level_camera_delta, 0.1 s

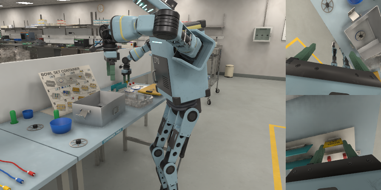R -158 463 2043, 0 100 1, 47 -1 88, 59. L -158 206 1038, 0 100 0, -29 0 96, 110. Base. Camera 510, 0 28 96, 100 -1 0

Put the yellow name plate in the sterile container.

R500489500500500500491 B500500500
